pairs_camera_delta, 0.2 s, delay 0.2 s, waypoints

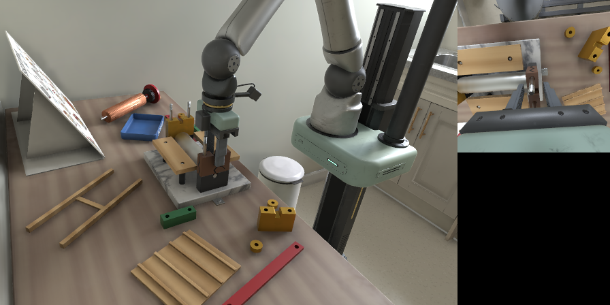R -33 7 766, -8 86 51, 51 47 -72, 40. Base. Camera 506, 8 -86 -50

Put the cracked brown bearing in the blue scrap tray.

position x=+0 y=+5 z=+4 rotation rx=-0.1 ry=-0.1 rz=+0.0 | base forward=+0 left=+1 turn_left=+0.0
